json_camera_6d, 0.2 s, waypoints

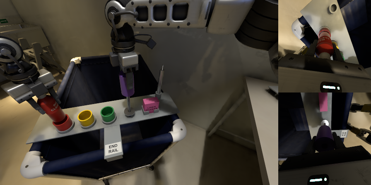R -45 -41 415, 0 74 67, 40 61 -68, 51. L -328 48 405, 0 75 67, 52 -57 64, 46. Base. Head 0 42. Camera 486, 0 -74 -67
{"right": {"position": [-0.045, -0.041, 0.415], "rotation": [0.916, -0.268, 0.299, 0.402, 0.613, -0.680], "gripper": 0.051}, "left": {"position": [-0.328, 0.048, 0.405], "rotation": [-0.853, -0.346, 0.390, 0.521, -0.570, 0.635], "gripper": 0.046}, "base": [0.000, 0.000, 0.000], "head": [-0.001, 0.733]}

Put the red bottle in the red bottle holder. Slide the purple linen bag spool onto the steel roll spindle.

{"right": {"position": [-0.047, -0.035, 0.419], "rotation": [0.919, -0.263, 0.293, 0.394, 0.615, -0.683], "gripper": 0.047}, "left": {"position": [-0.327, 0.054, 0.408], "rotation": [-0.853, -0.346, 0.390, 0.521, -0.570, 0.635], "gripper": 0.042}, "base": [0.000, 0.000, 0.000], "head": [-0.001, 0.732]}
